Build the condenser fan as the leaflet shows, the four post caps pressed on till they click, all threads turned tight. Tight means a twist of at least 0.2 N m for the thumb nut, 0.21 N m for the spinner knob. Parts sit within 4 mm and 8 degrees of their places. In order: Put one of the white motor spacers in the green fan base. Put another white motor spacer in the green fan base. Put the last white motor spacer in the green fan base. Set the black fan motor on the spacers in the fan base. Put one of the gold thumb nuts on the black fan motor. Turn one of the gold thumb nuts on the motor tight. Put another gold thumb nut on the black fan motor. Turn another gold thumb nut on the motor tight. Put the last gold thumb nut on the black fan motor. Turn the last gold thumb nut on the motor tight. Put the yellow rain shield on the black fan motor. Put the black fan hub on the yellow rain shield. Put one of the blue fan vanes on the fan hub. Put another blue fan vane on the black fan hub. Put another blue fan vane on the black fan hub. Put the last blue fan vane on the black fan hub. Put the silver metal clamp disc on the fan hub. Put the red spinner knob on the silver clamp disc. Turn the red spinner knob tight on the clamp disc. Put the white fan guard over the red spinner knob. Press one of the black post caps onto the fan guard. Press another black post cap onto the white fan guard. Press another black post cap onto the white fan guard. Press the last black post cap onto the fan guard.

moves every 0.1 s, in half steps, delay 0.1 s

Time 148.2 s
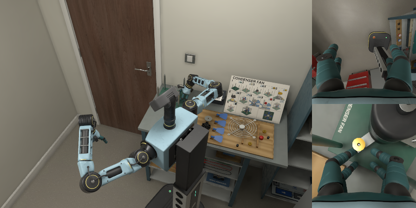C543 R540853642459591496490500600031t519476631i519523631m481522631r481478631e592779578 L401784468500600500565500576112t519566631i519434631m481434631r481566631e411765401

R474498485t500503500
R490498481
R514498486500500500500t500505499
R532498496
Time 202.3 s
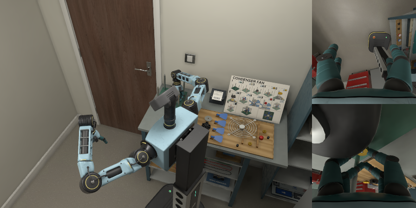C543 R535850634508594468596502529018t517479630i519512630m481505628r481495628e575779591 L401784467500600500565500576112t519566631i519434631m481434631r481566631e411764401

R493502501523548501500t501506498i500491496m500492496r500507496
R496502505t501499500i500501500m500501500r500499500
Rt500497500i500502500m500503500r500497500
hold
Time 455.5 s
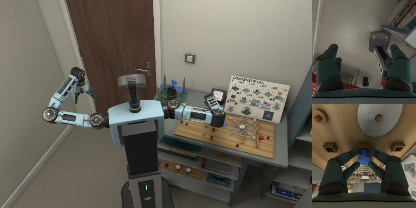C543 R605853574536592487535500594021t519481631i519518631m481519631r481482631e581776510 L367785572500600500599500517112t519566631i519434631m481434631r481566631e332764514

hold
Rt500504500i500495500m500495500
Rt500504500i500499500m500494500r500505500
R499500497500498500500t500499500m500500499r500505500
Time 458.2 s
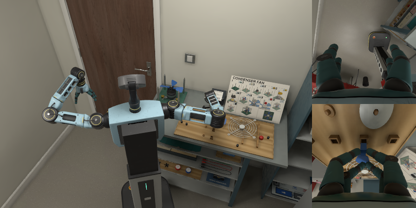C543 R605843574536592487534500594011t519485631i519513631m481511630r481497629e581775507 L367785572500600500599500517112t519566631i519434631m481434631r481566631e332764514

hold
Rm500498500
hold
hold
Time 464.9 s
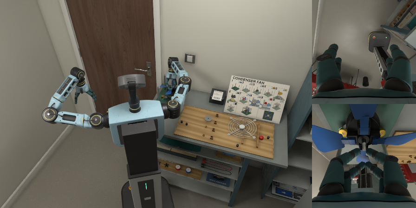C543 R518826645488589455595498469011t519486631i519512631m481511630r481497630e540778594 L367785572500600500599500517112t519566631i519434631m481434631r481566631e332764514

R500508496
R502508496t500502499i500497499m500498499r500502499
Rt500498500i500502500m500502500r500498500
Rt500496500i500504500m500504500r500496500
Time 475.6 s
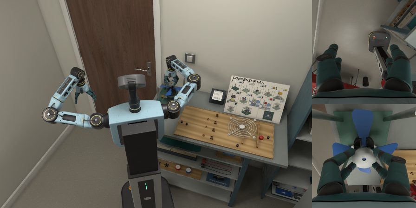C543 R520820653501600499594499465037t519474631i519527631m481527631r481473631e555767585 L367785572500600500599500517112t519566631i519434631m481434631r481566631e332764514

hold
hold
hold
R503500499
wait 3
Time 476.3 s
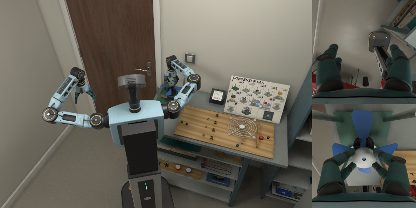C543 R521820653501600499594499465037t519474631i519527631m481527631r481473631e555767585 L367785572500600500599500517112t519566631i519434631m481434631r481566631e332764514

hold
hold
R502498496
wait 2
R502506496
R500514496
R500520496
R499522497
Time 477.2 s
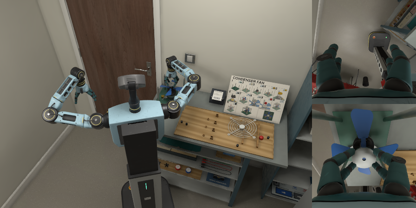C543 R520822653501600499594499465037t519474631i519527631m481527631r481473631e556767585 L367785572500600500599500517112t519566631i519434631m481434631r481566631e332764514

R501520498
R502516496
R502514496
R501510498
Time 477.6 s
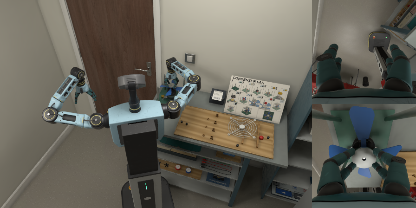C543 R520825653501600499594499465037t519474631i519527631m481527631r481473631e556768585 L367785572500600500599500517112t519566631i519434631m481434631r481566631e332764514

R501506498
hold
hold
hold
R501508498t499521493i501466485m501466484r501532486
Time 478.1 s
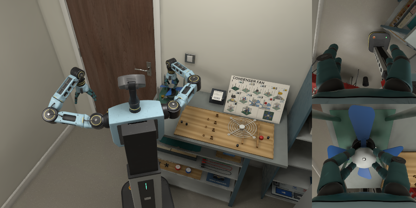C543 R520826653501600499594499465037t519474631i519527631m481527631r481473631e556769585 L367785572500600500599500517112t519566631i519434631m481434631r481566631e332764514

R501514498t499523492i501464483m501463482r501535484
R501518498m501463482r501535484
R502516496t500518495i501472489m501471489r501528490
Rt500506499i500490498m500490498r500510498
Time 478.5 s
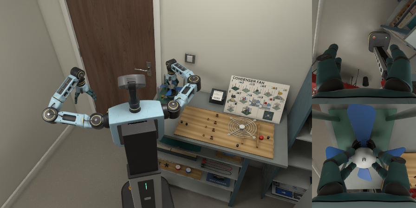C543 R521829653501600499594499465037t519474631i519526631m481527631r481474631e556770585 L367785572500600500599500517112t519566631i519434631m481434631r481566631e332764514

Rt500499500i500501500m500501500r500499500
R501500498t500497500i500503500m500503500r500497500
Rt500495500i500505500m500505500r500495500
Rt500494500i500507500m500507500r500494500
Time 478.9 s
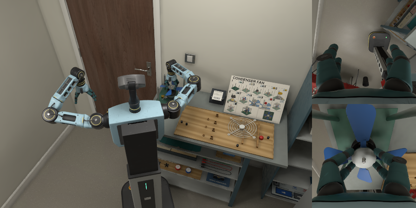C543 R521829653501600499594499465043t519470631i519530631m481530631r481470631e556770585 L367785572500600500599500517112t519566631i519434631m481434631r481566631e332764514

Rt499494500r500494500
Rt500497500i500504500m500503500r500497500
Ri500501500
hold
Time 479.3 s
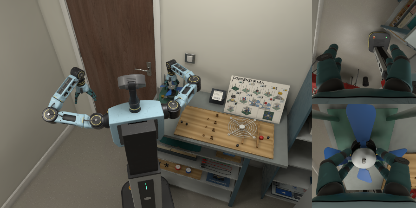C543 R521830653501600499594499465053t519465631i519535631m481534631r481466631e556770585 L367785572500600500599500517112t519566631i519434631m481434631r481566631e332764514

hold
R505482493
R512464487499502502500
R527446470499508502500
R546440452500516500500
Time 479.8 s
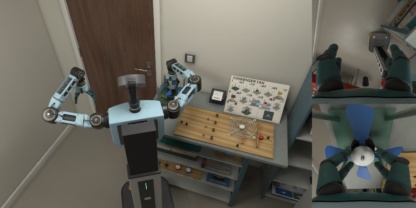C543 R522825651500600499593499464053t519465631i519535631m481534631r481466631e558769584 L367785572500600500599500517112t519566631i519434631m481434631r481566631e332764514

R567438430500528500500
R582444415500538500500t500505500i500495500m500495500r500505500
R592452406500546500500
R596458403497552501500i500495500m500495500r500505500
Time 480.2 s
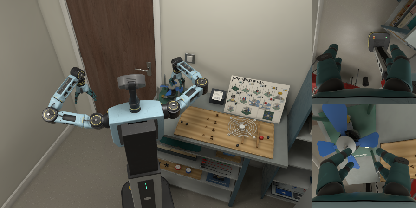C543 R534816639500600501585500447047t519468631i519532631m481532631r481468631e570768571 L367785572500600500599500517112t519566631i519434631m481434631r481566631e332764514

R596466403497556501500t500505500i500495500m500495500r500505500
R596470403496560500500t499500500i500499500m500499500r500501500
R593474404495562502500t500507499i500489498m500489498r500511498
R593476404495564502500t500502500i500497500m500497500r500502500
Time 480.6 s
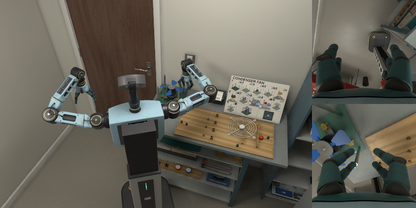C543 R550810624499600500563501423040t519472631i519528631m481528631r481472631e580772555 L367785572500600500599500517112t519566631i519434631m481434631r481566631e332764514

R592478406496566505500t500508498i500488497m500488497r500512497
R592478406495566507500t500500501i500502501m500502501r500498501
R592480406494566510500t500499501
R591480405495564513500
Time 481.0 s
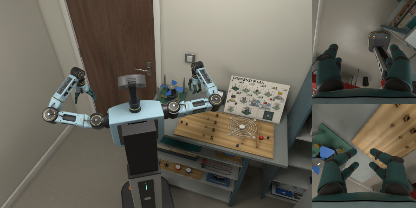C543 R565807609495600500531501405032t519475631i519523630m481523631r481477630e584777539 L367784572500600500599500517112t519566631i519434631m481434631r481566631e332764514

R592482406496564516500
R593482404497562518500e498512404
R593482404497560523500e493500402
R594482402499558528500e488482402
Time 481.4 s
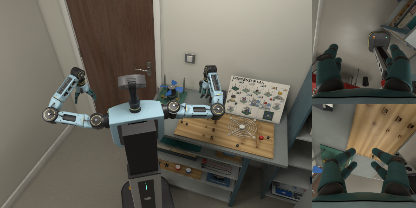C543 R580804594484599502496501400035t519474631i519526631m481526631r481474631e584780523 L367784572500600500599500517112t519566631i519434631m481434631r481566631e332764514

R596484403503554534500e483472404
R596486403508550538500e479462407
R592490406513544542500e475454418 Le500500500
R586496410517538544500e475454434
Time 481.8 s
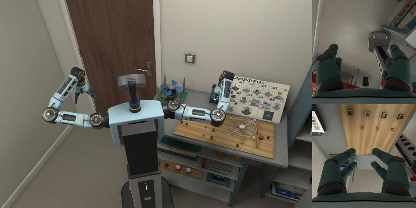C543 R595802579465593513467500406035t519474631i519526631m481526631r481474631e581775507 L367785572500600500599500517112t519566631i519434631m481434631r481566631e332764514

R570504429516530539500e482464458
R552512448515522532500e488476476
R529512471510512519500e494486489
R512508486
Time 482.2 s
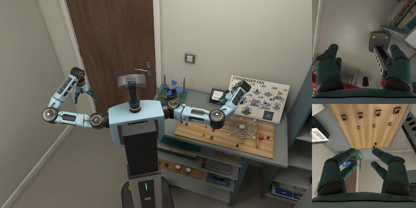C543 R605803569450582526454500411035t519474631i519526631m481526631r481474631e578770502 L367784572500600500599500517112t519566631i519434631m481434631r481566631e332764514

hold
hold
hold
hold
hold
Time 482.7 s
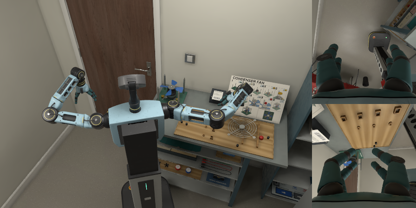C543 R605803569450582527453500412035t519474631i519526631m481526631r481474631e578770502 L367784572500600500599500517112t519566631i519434631m481434631r481566631e332764514

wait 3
B498498500
B493490500
R499500497 B486479500
B478469500
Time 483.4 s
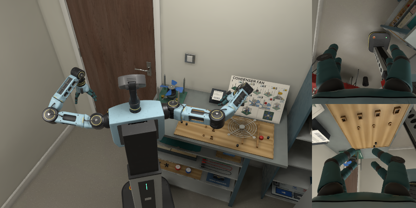C543 R607803568450582527453501412035t519474631i519526631m481526631r481474631e583770499 L368785571501600500599500517112t519566631i519434631m481434631r481566631e336764512

B471461500
B467454500
B464449500
B462447499
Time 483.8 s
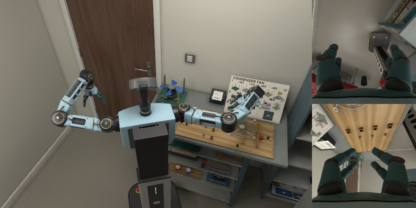C543 R627803558450582527453501412035t519474631i519526631m481526631r481474631e604770489 L389784561500600500599500517112t519566631i519434631m481434631r481566631e357764501

B463449499
B466452500
B470457500
B475465500
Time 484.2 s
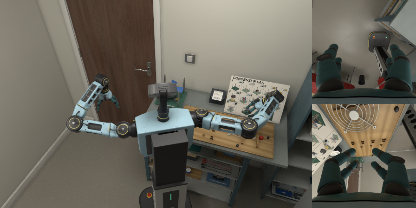C543 R652804546449582527453500412035t519474631i519526631m481526631r481474631e626770478 L414784550500600500599500517112t519566631i519434631m481434631r481566631e380764491

B481474500
B489485500
hold
hold
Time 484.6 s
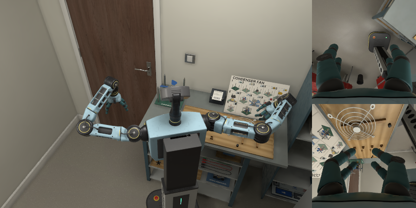C543 R662804541449582527453501412035t519474631i519526631m481526631r481474631e635770474 L425784544499600500599500517112t519566631i519434631m481434631r481566631e388764486

hold
hold
hold
hold
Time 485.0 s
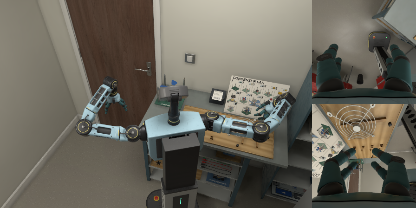C543 R661803542450582527453500412035t519474631i519526631m481526631r481474631e634770474 L423785545500600500599500517112t519566631i519434631m481434631r481566631e388764487

hold
hold
hold
hold
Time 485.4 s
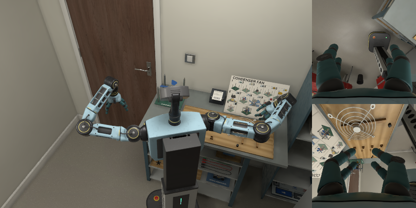C543 R661804541450582527453500412035t519474631i519526631m481526631r481474631e634770474 L423784545500600500599500517112t519566631i519434631m481434631r481566631e388764487

hold
R506518496
R511540494
R522572489
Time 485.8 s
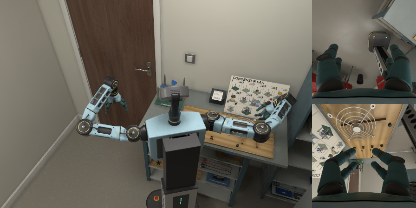C543 R662805541450582527453500412035t519474631i519526631m481526631r481474631e635770474 L423784545500600500599500517112t519566631i519434631m481434631r481566631e388764487

R529598486
R535620482
R540632482e510538523 Le500500500
R540632482e513542531
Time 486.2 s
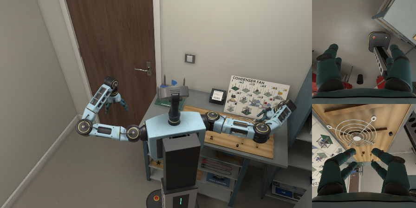C543 R667821539449581527453500412036t519474631i519526631m481526631r481474631e636775477 L423784545500600500599500517112t519566631i519434631m481434631r481566631e388764487

R537626483499500497500
R530604484
R522578488
R514544493
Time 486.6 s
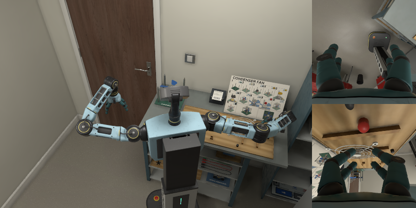C543 R673841537448581527453500412036t519474631i519526631m481526631r481474631e638781483 L424784545500600500599500517112t519566631i519434631m481434631r481566631e388764487

R507520494
hold
hold
hold
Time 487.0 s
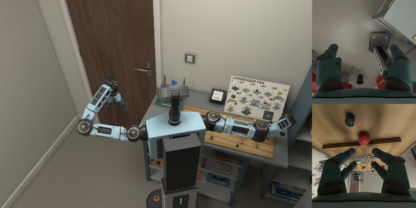C543 R674846536449582527453500412036t519474631i519526631m481526631r481474631e638781484 L423784545500600500599500517112t519566631i519434631m481434631r481566631e388764487

hold
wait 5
R498512499
R496526500
R496538500
